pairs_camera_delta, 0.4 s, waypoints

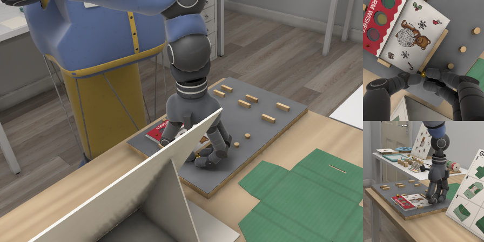R 34 85 827, 8 80 59, 96 10 -25, 4, tips 0 -15 158, 15 14 160, -15 10 159. Base. Camera 579, -7 -81 -59

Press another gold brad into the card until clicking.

position x=+0 y=-6 z=-6 grip=-4 thumb thumb_x=+0 thumb_y=+4 thumb_z=-2 index index_x=+0 index_y=-5 index_z=-2 middle middle_x=+0 middle_y=-1 middle_z=-1 | base forward=+0 left=+0 turn_left=+0.0
